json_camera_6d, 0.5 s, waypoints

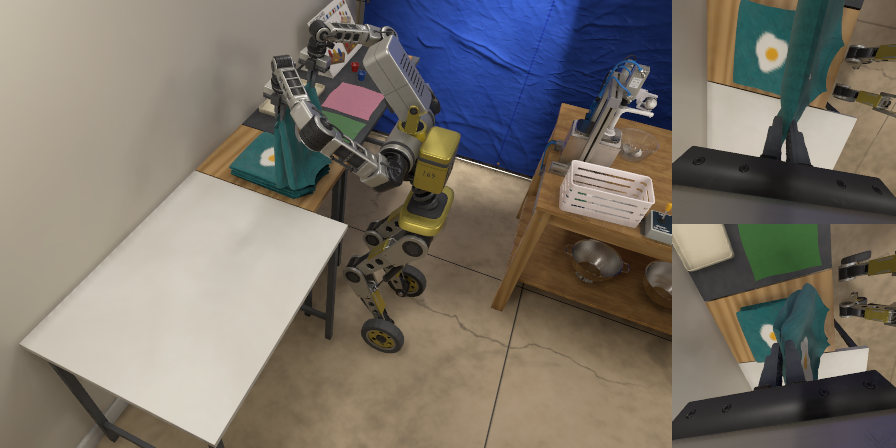R -95 -537 1900, -18 68 71, 90 41 -17, 6. L -196 -379 1746, -13 60 79, 90 41 -17, 7. Base. Camera 1385, 4 -68 -73
{"right": {"position": [-0.095, -0.537, 1.900], "rotation": [0.408, -0.610, 0.680, 0.895, 0.413, -0.166], "gripper": 0.006}, "left": {"position": [-0.196, -0.379, 1.746], "rotation": [0.427, -0.689, 0.586, 0.895, 0.413, -0.167], "gripper": 0.007}, "base": [0.000, 0.000, 0.000]}

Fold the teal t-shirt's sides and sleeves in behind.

{"right": {"position": [-0.038, -0.552, 1.854], "rotation": [0.407, -0.596, 0.692, 0.892, 0.423, -0.160], "gripper": 0.006}, "left": {"position": [-0.139, -0.395, 1.700], "rotation": [0.432, -0.701, 0.568, 0.893, 0.423, -0.157], "gripper": 0.007}, "base": [0.000, 0.000, 0.000]}
